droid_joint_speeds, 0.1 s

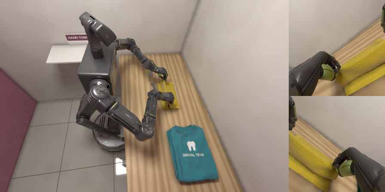R joints 62 31 -90 109 9 -66 83, 516 -28 102, 30 11 -95, 93 19 31, 0, tips 15 50 120, 22 52 124, 3 57 126, -12 49 122, -27 51 110. L joints 39 53 -63 121 5 -65 75, 496 196 104, 33 -4 -94, -94 -2 -33, 0, tips 14 -47 121, 22 -58 126, 2 -55 125, -12 -50 121, -28 -52 109. Torso joints 461. Base. Camera 233 -625 1020, 7 56 -82, 100 -2 7

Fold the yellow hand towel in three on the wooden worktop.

[0.23, -0.06, -0.01, -0.12, 0.29, 0.01, -0.09, 1.00, 0.000, 0.000, 0.000, 0.000, 0.000, 0.000, 0.000, 0.000, 0.000, 0.000, 0.000, 0.000, 0.000, 0.000, 0.000, 0.19, -0.04, 0.06, -0.08, 0.26, -0.04, -0.17, 1.00, 0.000, 0.000, 0.000, 0.000, 0.000, 0.000, 0.000, 0.000, 0.000, 0.000, 0.000, 0.000, 0.000, 0.000, 0.000, 0.000, 0.000, 0.000, 0.00]
